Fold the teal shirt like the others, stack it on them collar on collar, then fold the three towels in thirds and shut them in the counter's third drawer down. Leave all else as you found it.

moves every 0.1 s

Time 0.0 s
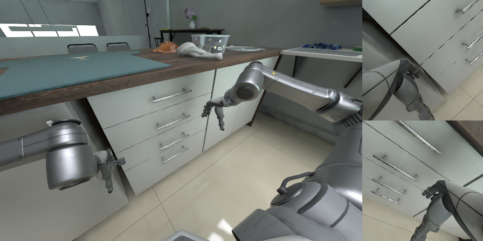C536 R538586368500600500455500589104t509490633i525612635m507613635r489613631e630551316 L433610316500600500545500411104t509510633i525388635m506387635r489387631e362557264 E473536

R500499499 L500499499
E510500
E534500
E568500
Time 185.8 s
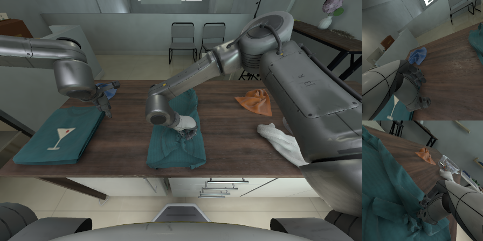C549 R506621335500600500595500531000t517540634i526554636m505552635r489551631e551526335 L420594347500600500556500417040t514477634i525421635m506422635r489421631e366509286 E500549

Rt506541478
Rt506541478
Rt506541478
R500500499t506541478
R495503499t506541478
R491506499t506541478
R489508499t506541478
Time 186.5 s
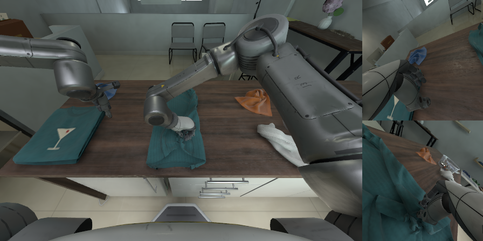C549 R504622335500600500595500531000t517540634i526554636m505552635r489551631e549528335 L420594347500600500556500417040t514477634i525421635m506422635r489421631e366509286 E500549

R491507498t506541478
R496504499t506541478
Rt506541478
Rt506541478
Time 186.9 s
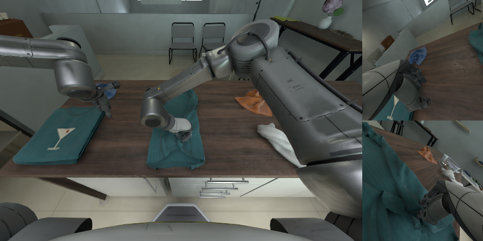C549 R501624335500600500595500531000t517540634i526554636m505552635r489551631e547530335 L420594347500600500557500417040t514477634i525421635m506422635r489421631e366509286 E500549

Rt506541478
R500499499t506541478
Rt505540480i492476488r500501501
Rt503527488i496488494m501497496r500507501
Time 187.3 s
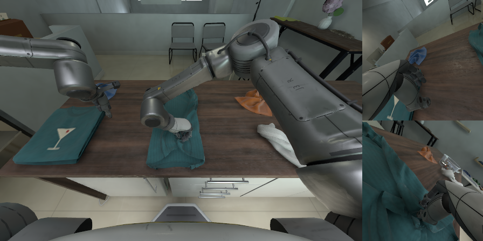C549 R501624335500600500595500531000t517540634i526554636m505552635r489551631e546530335 L420594347500600500556500417040t514477634i525421635m506422635r489421631e366509286 E500549

Rt500504497i499506499m501513500r500512501
Rt498489500i499516500m501518500r500524502
Rt497484501i498519500m500515500r500517500
Rt497482502i498517499m500513500r500509499
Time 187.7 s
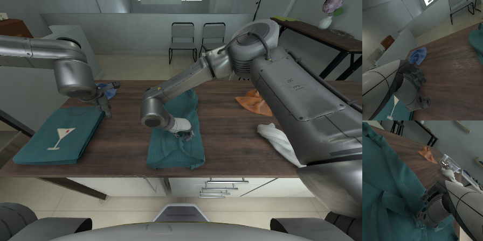C549 R501624335500600500595500531019t516533634i525568636m506568635r489573633e546530335 L420594347500600500556500417040t514477634i525421635m506422635r489421631e366509286 E500549

Rt499493501i499507500m500506500r500502498
Rt500499500i500501500
Rt500502500i501498500
Rm500499500
Rt500501500i500499500
hold
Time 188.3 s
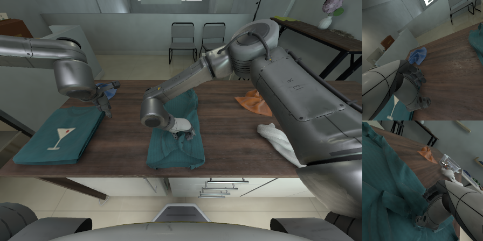C549 R501624335500600500595500531030t515527634i525574635m506574635r489575631e546530335 L420594347500600500556500417040t514477634i525421635m506422635r489421631e366509286 E500549

hold
R501493499t500498500i500502500m500503500r500502500
R501486498t499494500i500506500m500506500r500506500
R501483498t499493500i500507500m500507500r500507500
